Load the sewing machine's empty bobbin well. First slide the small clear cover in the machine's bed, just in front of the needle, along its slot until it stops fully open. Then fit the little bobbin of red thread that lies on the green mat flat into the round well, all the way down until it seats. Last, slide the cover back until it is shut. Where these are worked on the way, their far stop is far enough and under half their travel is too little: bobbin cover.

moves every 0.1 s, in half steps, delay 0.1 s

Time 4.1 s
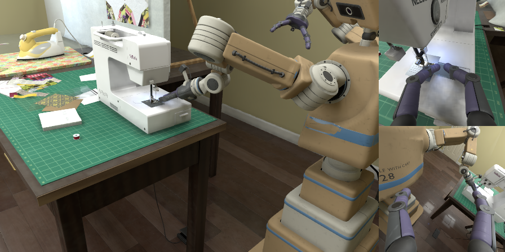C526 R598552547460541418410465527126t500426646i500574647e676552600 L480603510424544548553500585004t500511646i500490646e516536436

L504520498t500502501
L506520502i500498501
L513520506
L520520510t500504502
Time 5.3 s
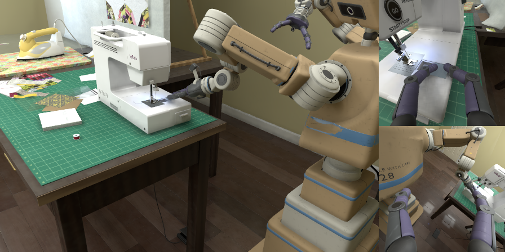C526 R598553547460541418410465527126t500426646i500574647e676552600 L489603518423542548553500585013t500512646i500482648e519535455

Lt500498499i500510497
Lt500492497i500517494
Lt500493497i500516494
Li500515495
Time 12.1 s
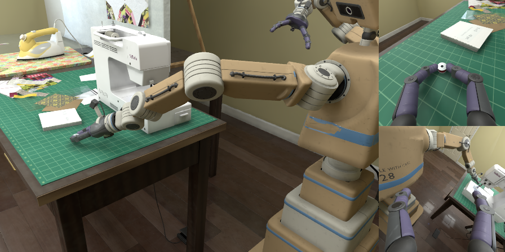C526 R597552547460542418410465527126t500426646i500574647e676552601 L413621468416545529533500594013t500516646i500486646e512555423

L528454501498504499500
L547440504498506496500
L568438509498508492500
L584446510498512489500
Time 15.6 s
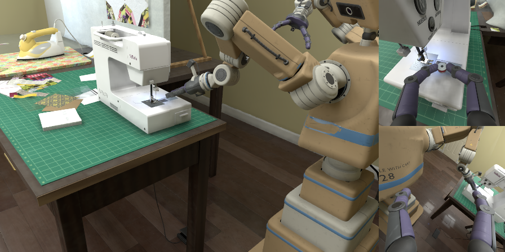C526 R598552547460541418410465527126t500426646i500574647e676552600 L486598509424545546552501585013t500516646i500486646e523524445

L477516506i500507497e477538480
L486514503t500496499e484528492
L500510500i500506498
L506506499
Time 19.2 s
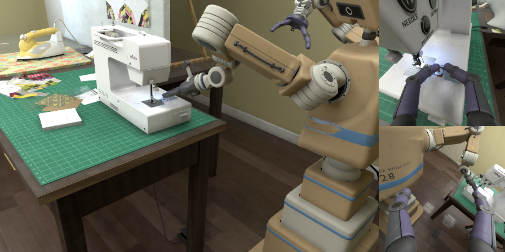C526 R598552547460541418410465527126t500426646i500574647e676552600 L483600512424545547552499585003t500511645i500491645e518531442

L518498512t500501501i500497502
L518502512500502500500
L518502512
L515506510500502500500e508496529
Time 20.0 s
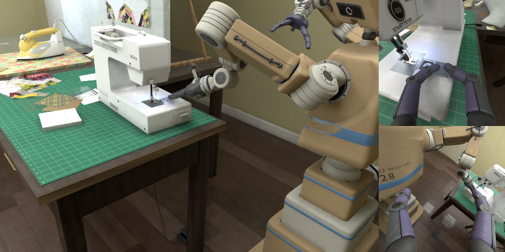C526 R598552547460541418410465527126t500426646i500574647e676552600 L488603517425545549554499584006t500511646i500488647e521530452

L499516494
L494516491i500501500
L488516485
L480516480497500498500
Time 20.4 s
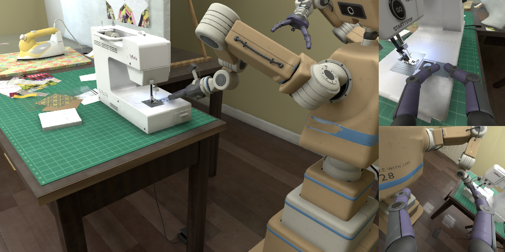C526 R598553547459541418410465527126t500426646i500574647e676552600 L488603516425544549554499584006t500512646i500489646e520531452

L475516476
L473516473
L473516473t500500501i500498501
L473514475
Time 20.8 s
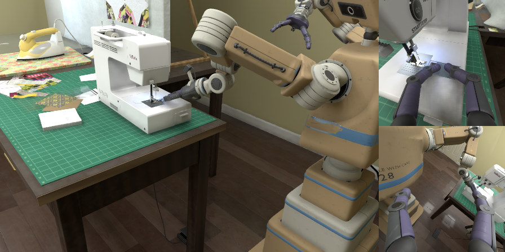C526 R598553547460541418410465527126t500426646i500574647e676551600 L483603513425543550555499584006t500513646i500490646e517534442

L476512478
L481510481
L485510486i500497501
L490510489t500498500
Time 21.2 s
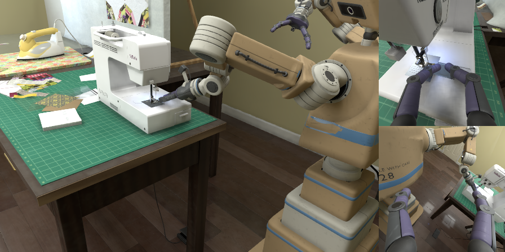C526 R598553547460541418410465527126t500426646i500574647e676552600 L480603510425544550555499584006t500514647i500492646e516536433

Li500494502
Lt500497499i500493502
Lt500496499i500492503
Li500491503
L497504493t500508498i500478502
L501494496t500523498i500462500e501498506
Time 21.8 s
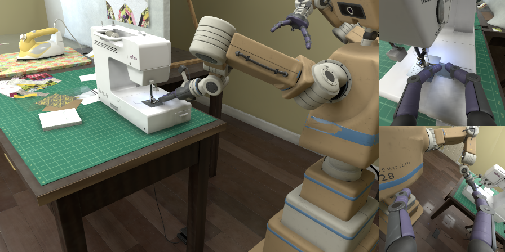C526 R598552547460541418410465527126t500426646i500574647e676551600 L480603509425544549555499584005t500514647i500492645e516536432

L509478489497504498500t500534498i500448498
L521460475497512498500t500523499i500446497
L532452461496522495500t500509501i500478499
L539452451494530494500t500500501i500505502
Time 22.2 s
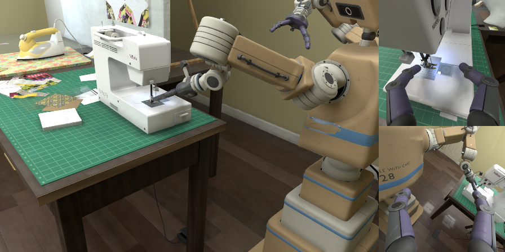C526 R597552547460541418410465527126t500426646i500574647e676552600 L483598506429547553560500580085t500545645i500443643e517535426

L539460451496532495500t500498501i500515503
L538464453496530495500i500512502
L530472462496524495500i500507501
L521480475497516498500
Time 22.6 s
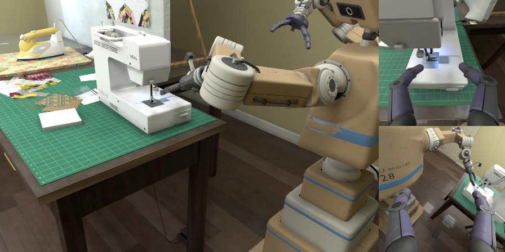C526 R598552547460541418410465527126t500426646i500574647e676552600 L491590496444551566576500565072t500544646i500455646e522550398

L511488486498508499500
L506492494
hold
hold
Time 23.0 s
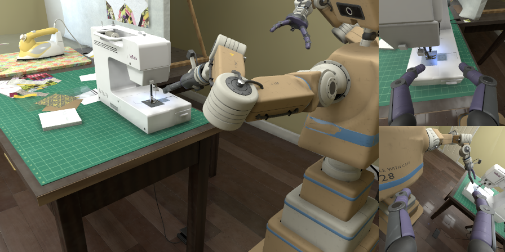C526 R597552547460541418410465527126t500426646i500574647e676552600 L493588494449552568580499560070t500544646i500457647e524559393

hold
hold
hold
hold
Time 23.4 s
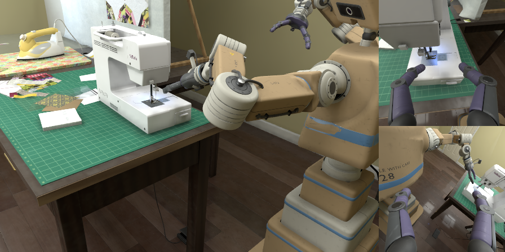C526 R597552547460542418410465527126t500426646i500574647e676552600 L493588494449552568580499561070t500544646i500457647e524558393

hold
hold
hold
hold
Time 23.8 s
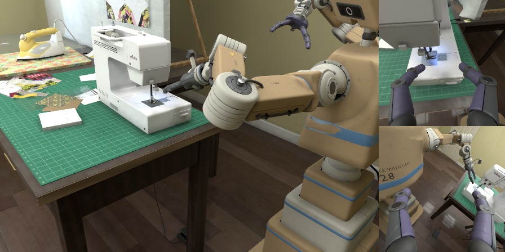C526 R597552547460542418410465527126t500426646i500574647e676552600 L493588494449553568580499561070t500544646i500457647e524558393

hold
hold
hold
hold
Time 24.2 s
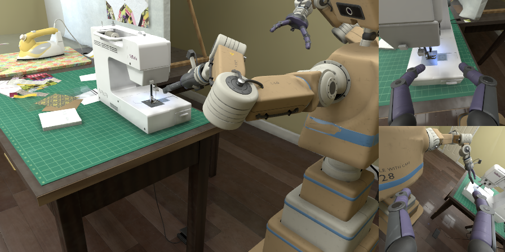C526 R597552547460542418410465527126t500426646i500574647e676552600 L493588494449553568580499561070t500544646i500457647e524558393

hold
hold
hold
hold
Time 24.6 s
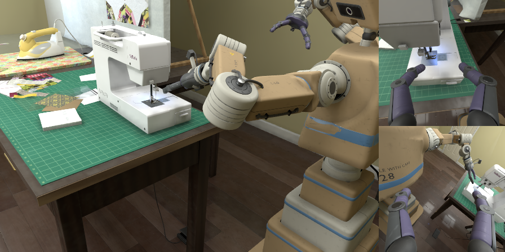C526 R597552547460542418410465527126t500426646i500574647e676552600 L493588494449553568580499561070t500544646i500457647e524558393

done
